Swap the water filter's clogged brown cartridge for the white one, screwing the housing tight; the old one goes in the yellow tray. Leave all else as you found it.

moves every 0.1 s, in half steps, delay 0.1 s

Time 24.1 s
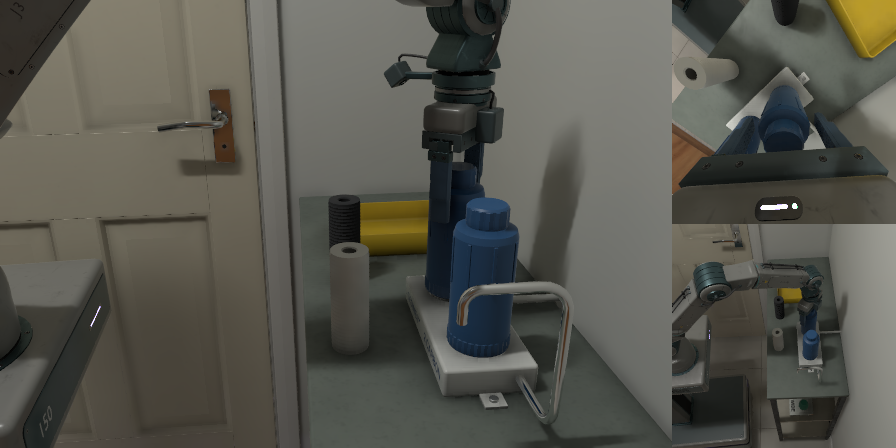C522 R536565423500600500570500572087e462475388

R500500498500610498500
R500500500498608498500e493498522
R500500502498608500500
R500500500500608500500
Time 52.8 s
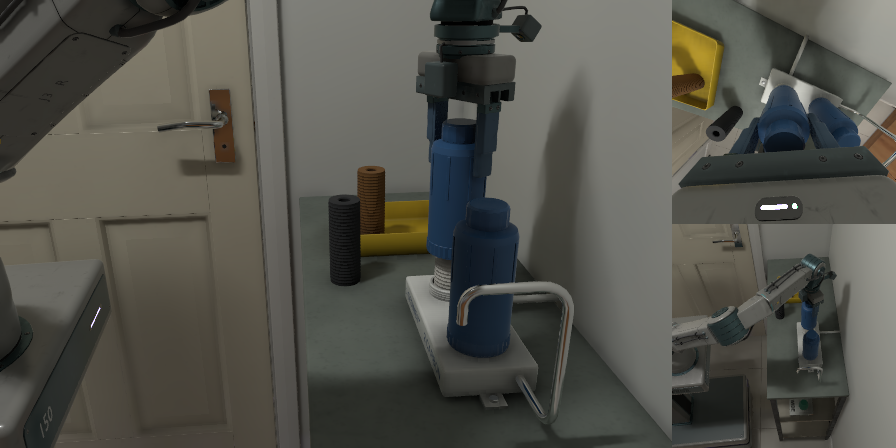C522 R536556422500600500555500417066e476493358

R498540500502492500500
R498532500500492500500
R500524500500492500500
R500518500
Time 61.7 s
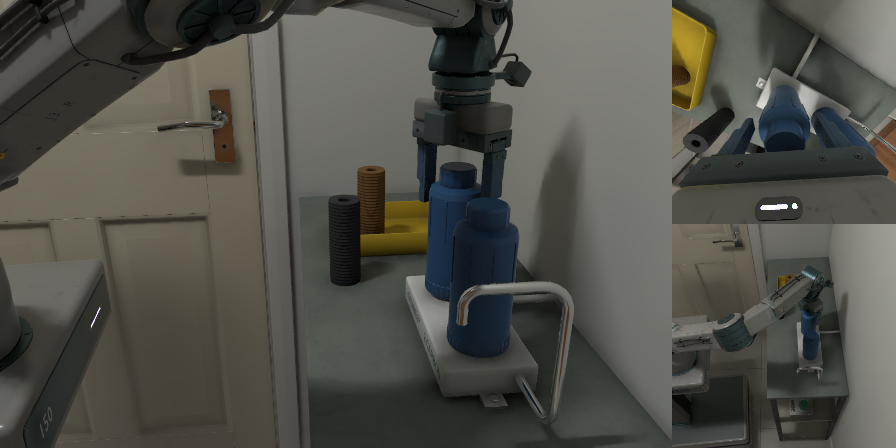C522 R536565422500600500561500421079e478497357

R500500500500500500460
R500500500500500500490
R500500500500500500490
R500500500500514500490
R500500500500536500500
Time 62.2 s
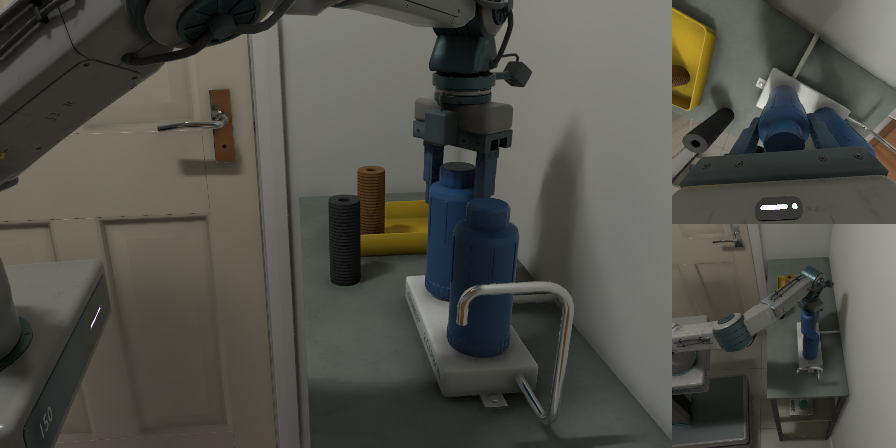C522 R536565422500600500558500418065e478497357

R500500500500562498500
R500500500500588498500
R500500500500604498500e487476515
R500500500500608498500
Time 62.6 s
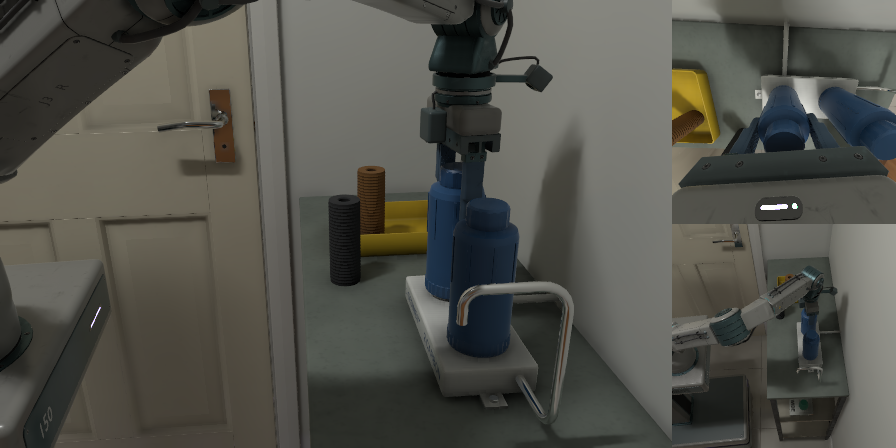C522 R536565422500600500500500400065e475492360

R500500500500608498500
R500500500500608498500
R500500500500608498500
R500500500500610498500e487478523
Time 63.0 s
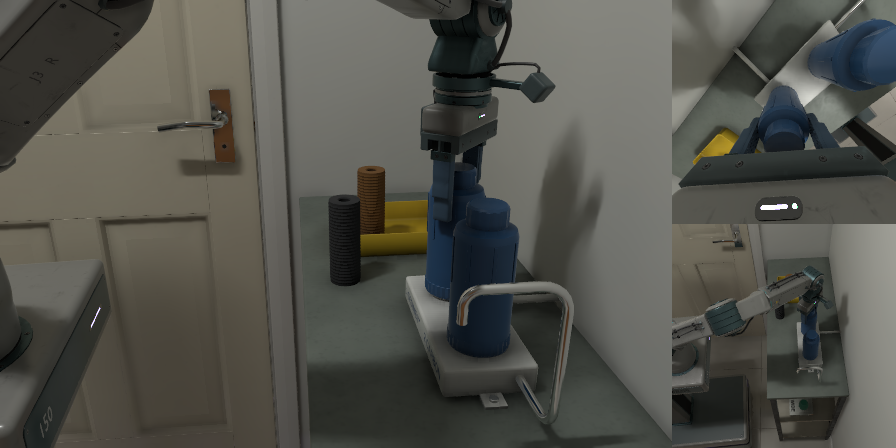C522 R536565422500600500427500431065e472486365

R500500500498610498500
R500500500498608498500
R500502500500608498500
R500502500500610498500
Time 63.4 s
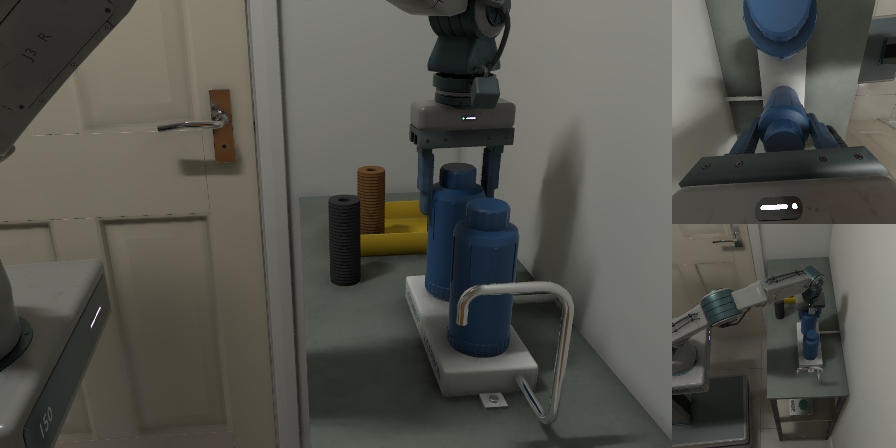C522 R536566423500600500400500507065e469482371

R500502500498610498500e489486525
R500502500498608498500
R502502500498608498500
R500502500498608498500
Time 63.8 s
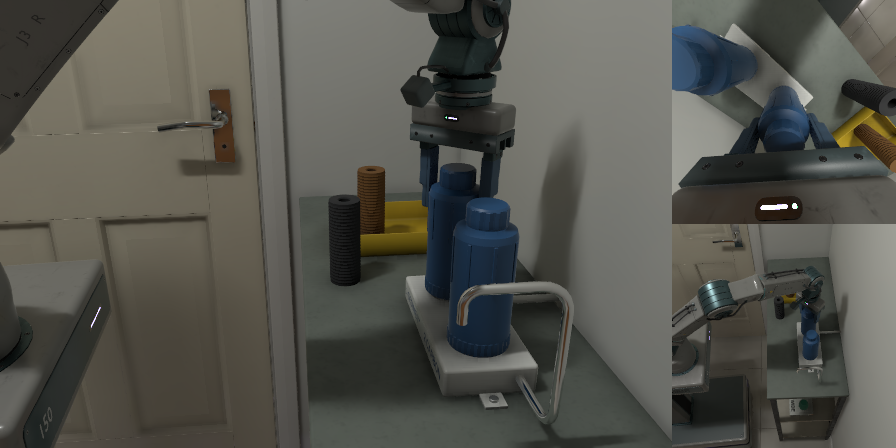C522 R536566423500600501437499578065e466479376

R500502500498608498500
R500502500496608500500
R500502500496610500500
R500502500496610500500e493494526
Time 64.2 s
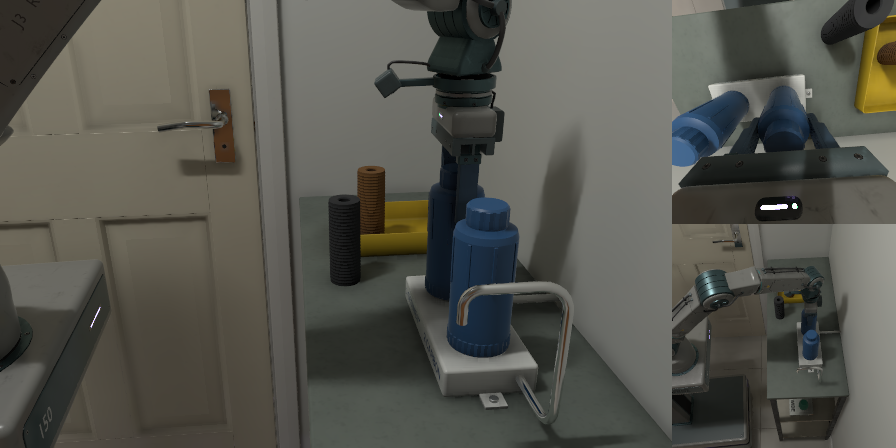C522 R536566423500600501515499599065e463476383

R500502500496608500500
R500502500496608500500
R500502500496608500500
R500502500498608500500
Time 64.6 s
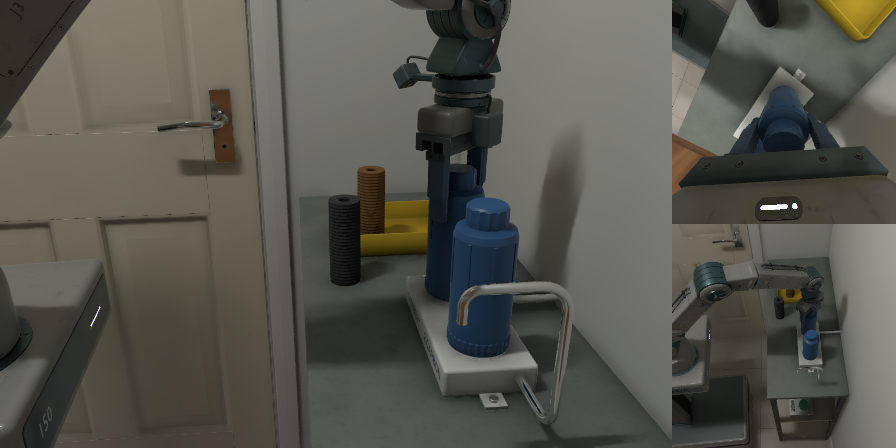C522 R536566423501600501582499557065e461475388

R500502500498610500500
R502502500498610500500
R502502500498608500500e497502522
R502502500498608500500
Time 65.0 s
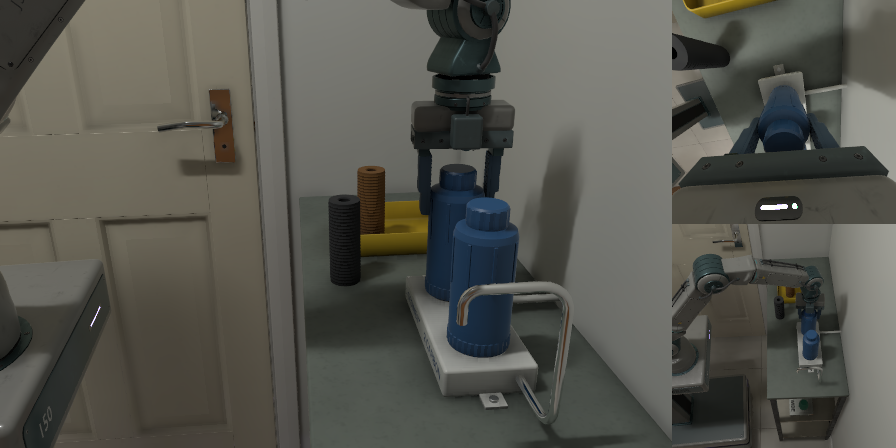C522 R536566423500600500598500478065e460474394

R502502500500610500500
R502502500498610500500
R502502500498584498500
R502502500498540498500
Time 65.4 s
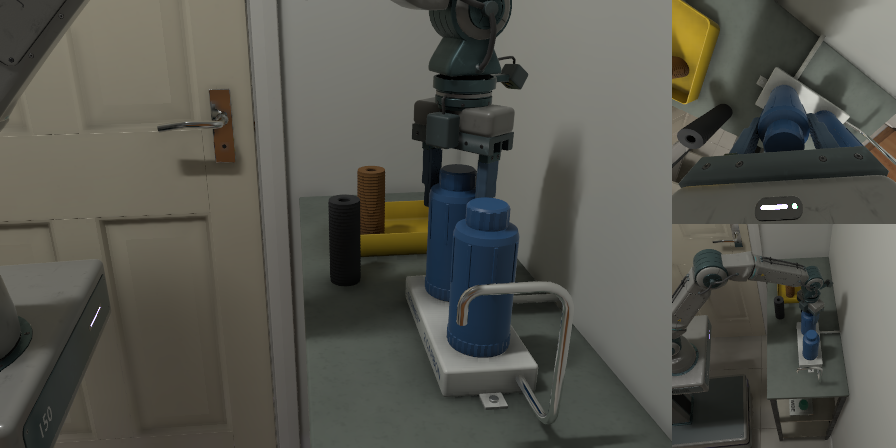C522 R536566423499600500556501417065e458474399

hold
hold
R502502500498500498521
hold
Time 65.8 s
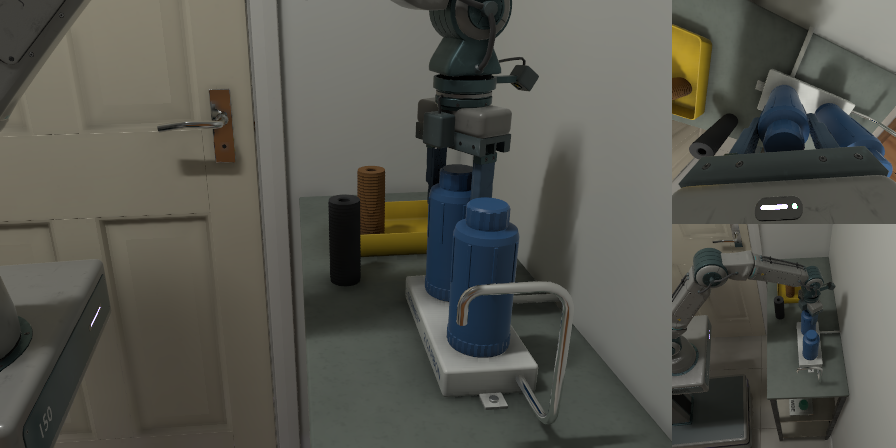C522 R536566423500600500552501415070e458475400

hold
hold
R500498500500492500500
R500498500500454502500
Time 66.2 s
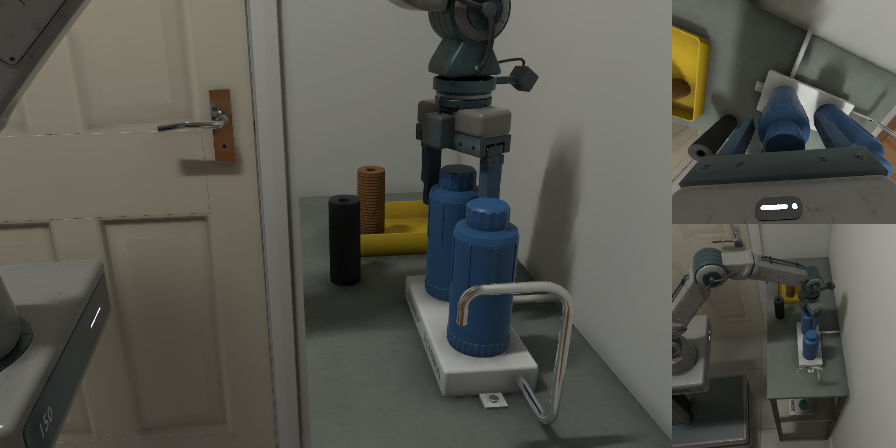C522 R536566423500600500554500416086e458475400

R500500498500412502500
R500500498502394500500
R500500500502392500500e508500468
R500500500500392502500
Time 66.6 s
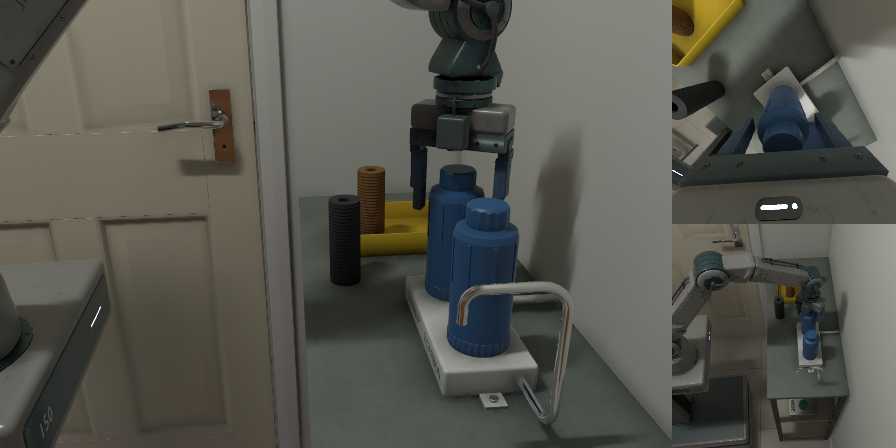C522 R536566423500600500596500473086e460474395

R500500500500390502500
R500500500502390500500
R498500500502392500500
R500500500500392502500
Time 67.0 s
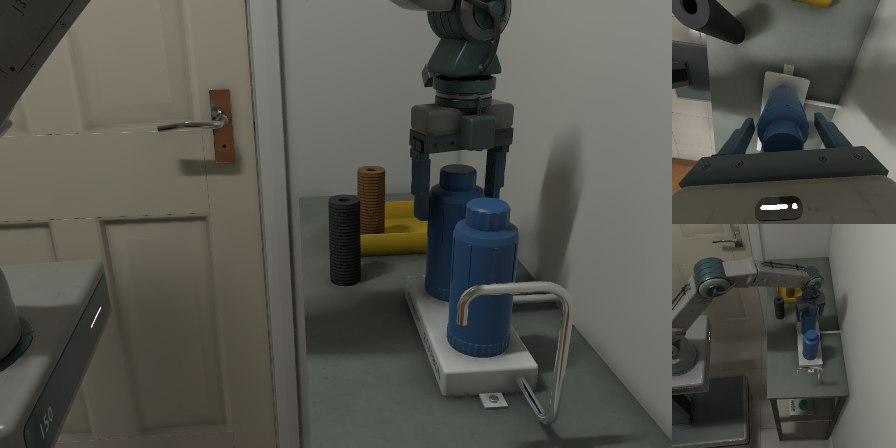C522 R536566423500600500585499552086e461475389

R500500500500392502500e514506469
R500500500500392500500
R498500498500392500500
R500500500500390502500
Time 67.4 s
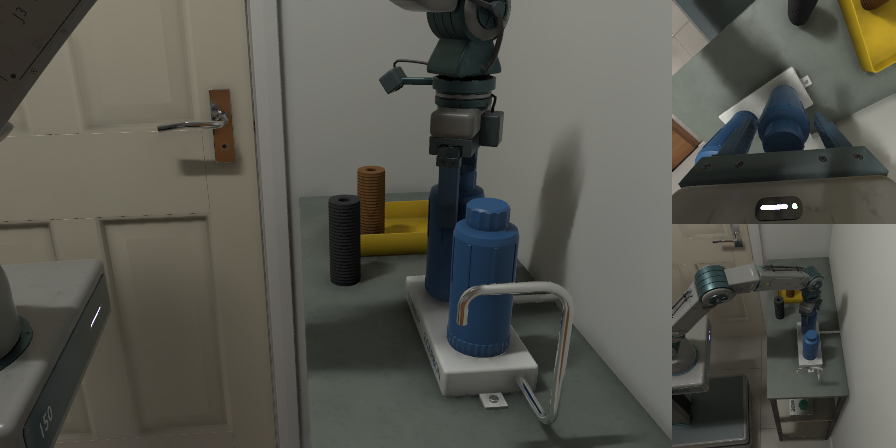C522 R536566423501600500520500598086e464476383

R500500500500390502500
R500498500500392502500e512512469
R498498500500392502500
R500500500500392500500
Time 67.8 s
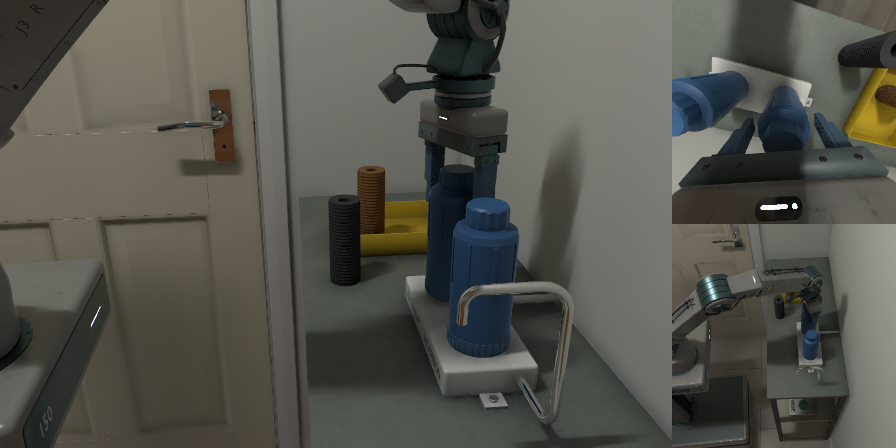C522 R536566423500600500441500581086e466479377

R502500500502392500500
R500500500500392502500
R500500498500392502500
R500500500500390500500e516520469
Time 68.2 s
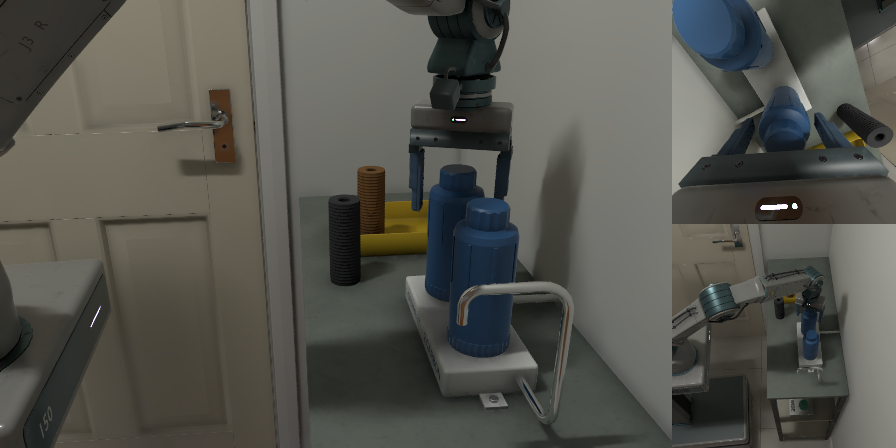C522 R536566423500600500401500512086e469482372

R500500500500390500500
R500500500500392502500
R500500500500392502500
R498500500502392500500e514524471
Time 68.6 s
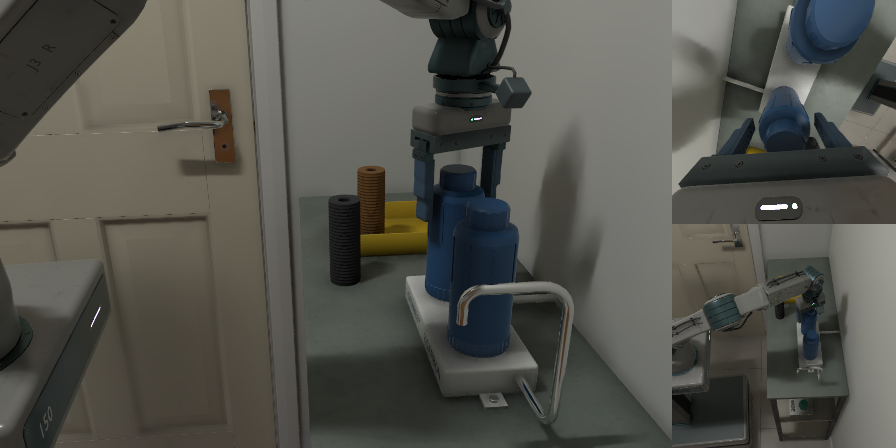C522 R536566422500600500424500435086e472486366

R498500500502392500500
R500500500500392500500
R500500500500392502500
R500500500500390502500e517532477
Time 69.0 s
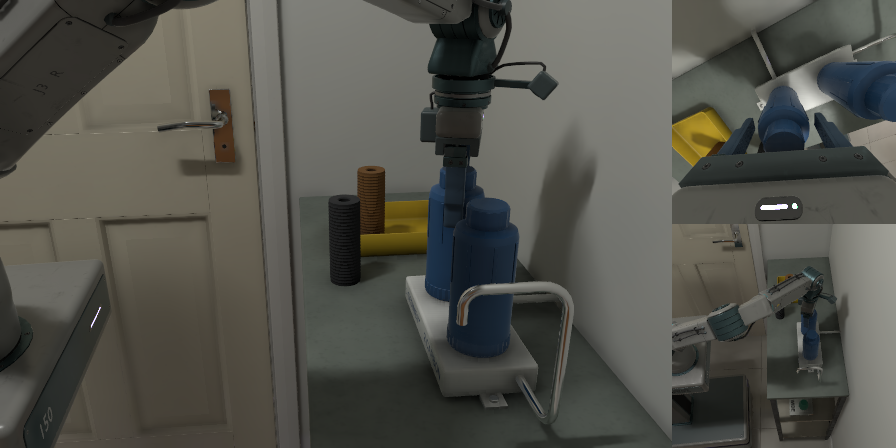C522 R536566422500600500495500400086e475492360

R500500500500394500500
R500500500500414500500
R500500502500438500500
R500500500500466500500
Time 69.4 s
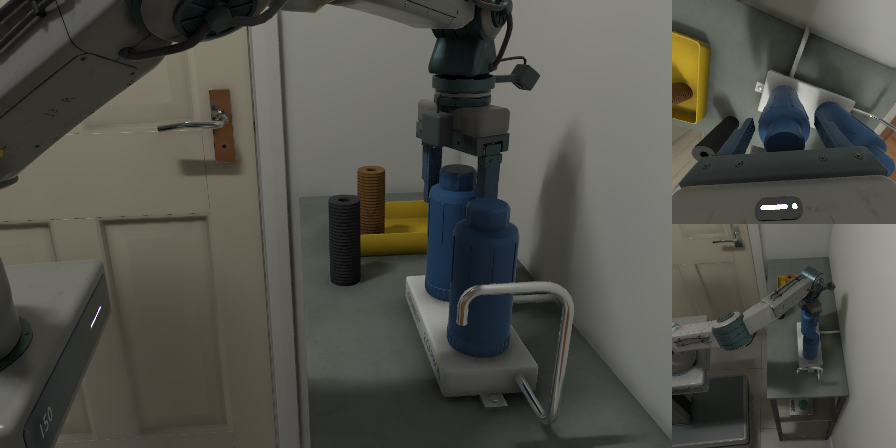C522 R536566422500600500557500418086e478497357

hold
hold
R500500500500502500460
R500500500500502500460
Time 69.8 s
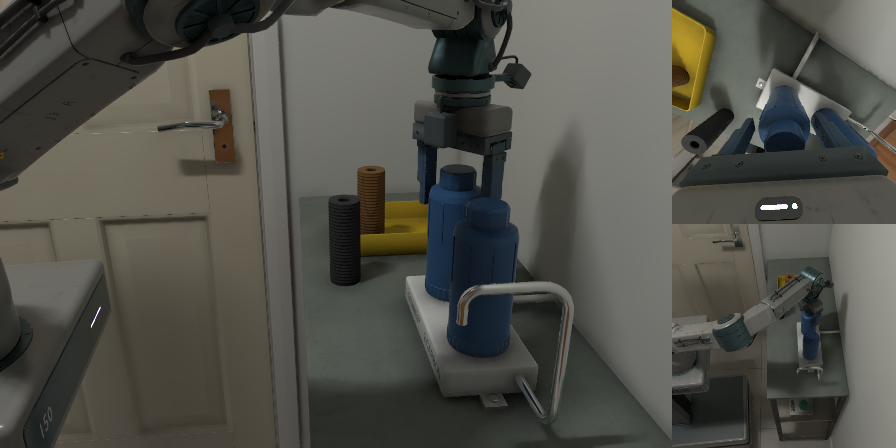C522 R536566422500600500561500421069e478497357

R500500500500500500460
R500500500500500500490
R500500500500504500490
R500500500500524500490
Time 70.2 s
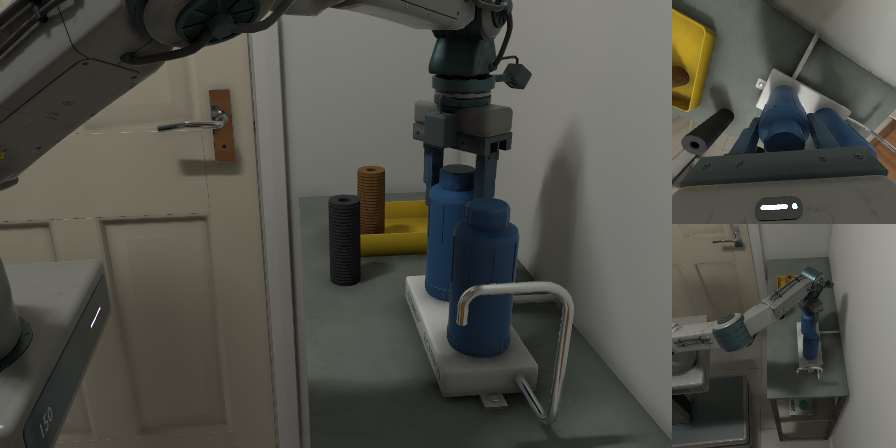C522 R536566422500600500560500420066e478497357

R500500500500548500500
R500500500500574500500e494486508
R500500500500592500500
R500500500500600500500
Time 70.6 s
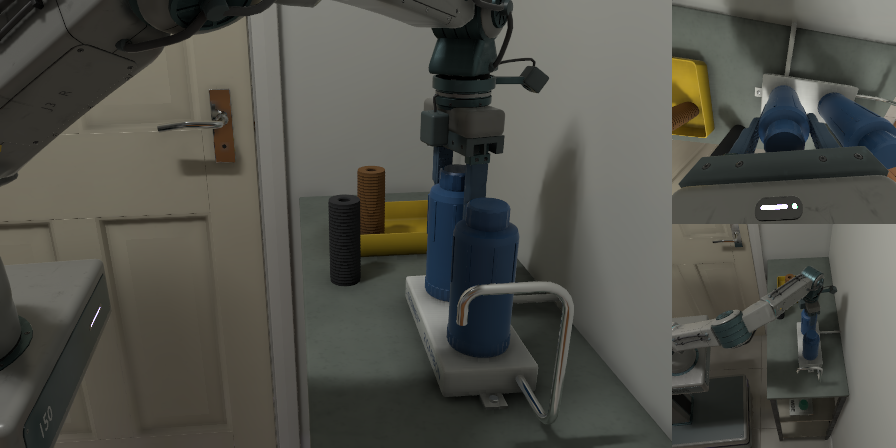C522 R536566422500600500512500401066e476493359

R500502500500602498500
R500502500500604498500
R500502500500604498500e487480519
R500502500500602498500
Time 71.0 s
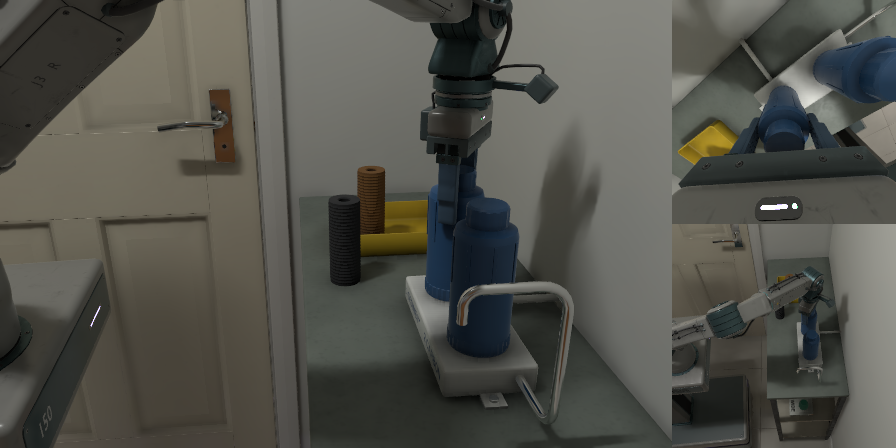C522 R536566422500600500439500421066e473488364

R500502500498602500500
R500502500498604500500
R500502500498604498500
R500502500498602498500
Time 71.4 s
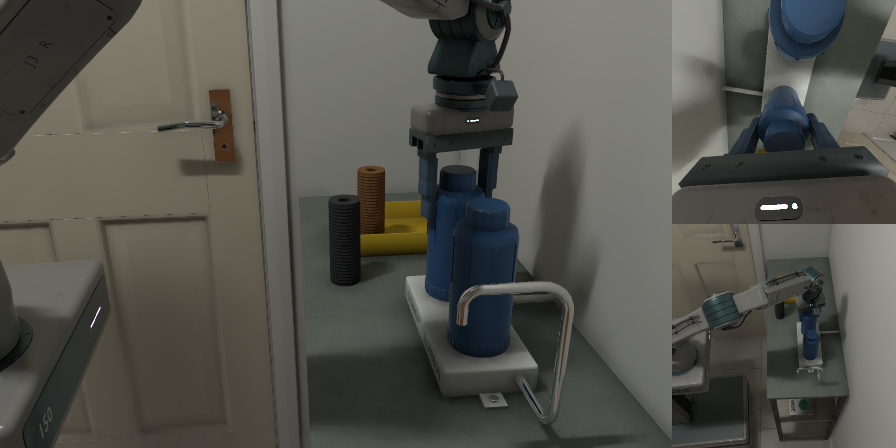C522 R536566422500600501401500487066e470483369

R500502500498602500500e489484523
R500502500498604498500
R500502500498604498500
R500502500498602498500
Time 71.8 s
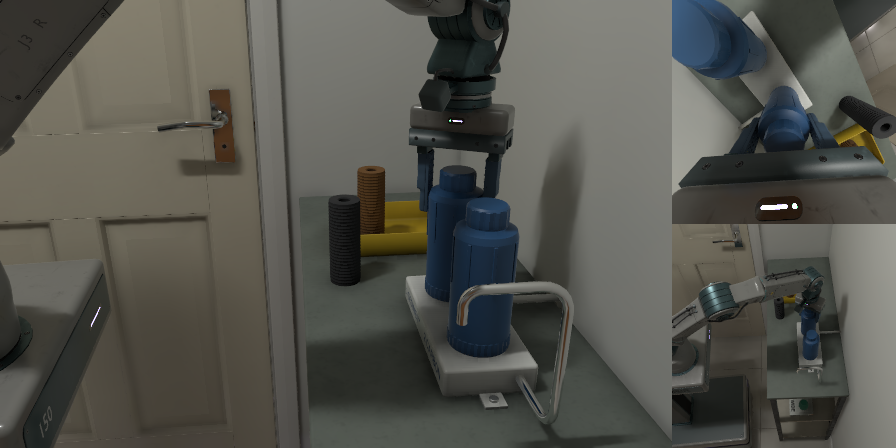C522 R536566422500600501420499560066e467480375

R500502500498602498500e489490523
R500502500498604498500
R500502500498604498500
R500502500498602498500
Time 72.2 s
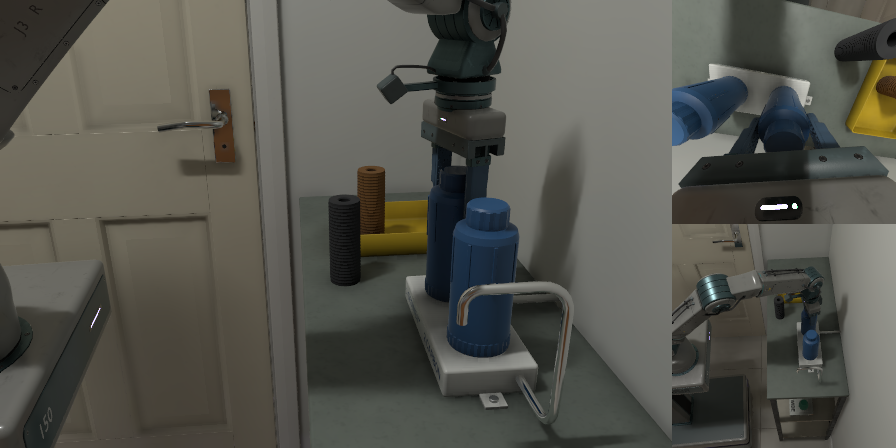C522 R536566423500600501486499599066e465477380

R500502500496602500500
R500502500496602500500
R500502500496604500500
R500502500496604500500e493496524
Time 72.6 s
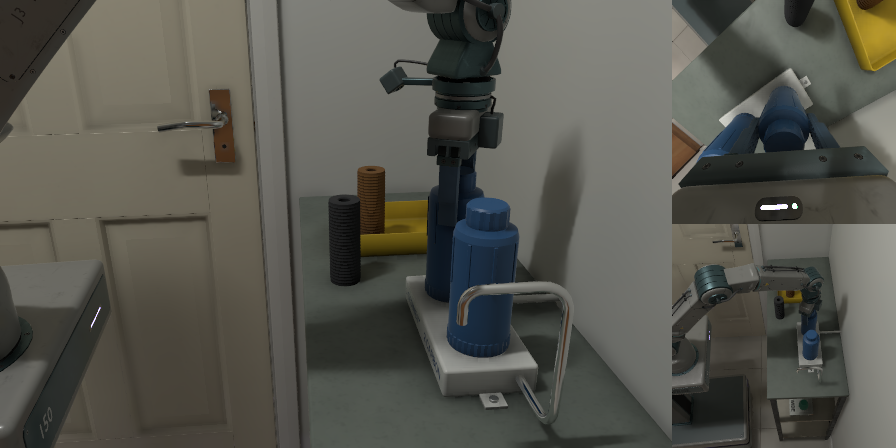C522 R536567423500600501559499581066e462476386

R500502498496602500500
R500502498498602500500
R498502500498604500500
R498502500498604500500
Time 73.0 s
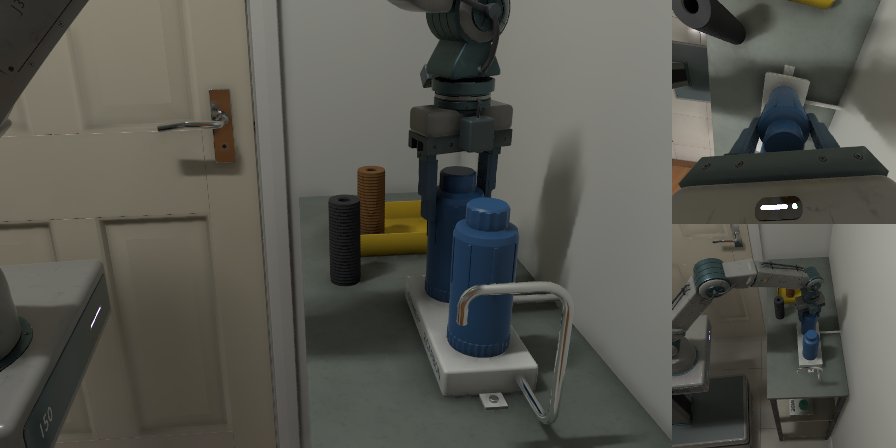C522 R536567423501600501599499516066e460474391

R498502500498602500500
R498502500498602500500
R498502500498598500500
R498502500498572500500
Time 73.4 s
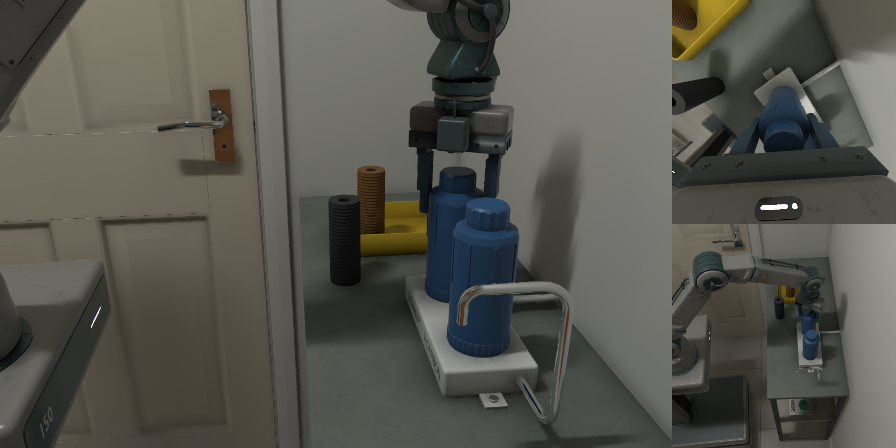C522 R536567423500600501583500444066e459474397

R498502500498542500500e502502504
R498502500498520500500
R498502500500508500500
hold
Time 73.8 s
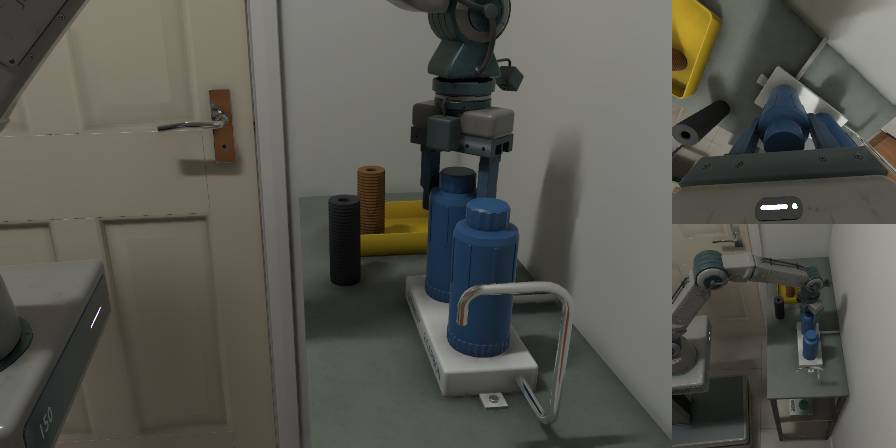C522 R536567423500600500571500429065e459474398

hold
R500502500500518500500
R500502500500530500500
R498502500500526500500
